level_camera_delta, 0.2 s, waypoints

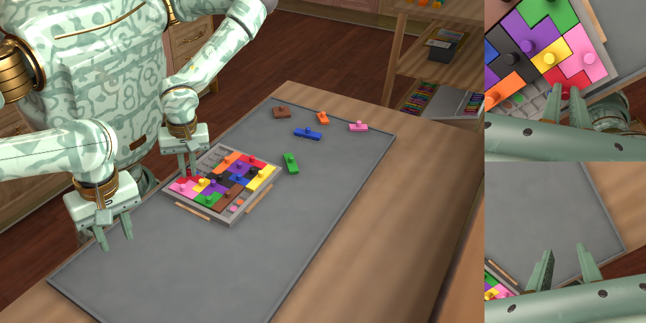R -246 574 511, 0 100 0, -83 0 -56, 34. L -151 648 787, 0 100 1, -99 0 -15, 13. Base. Camera 1491, -2 62 78, 100 3 0

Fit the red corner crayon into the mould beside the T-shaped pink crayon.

R500500500 L500502500500500500514 B500500500
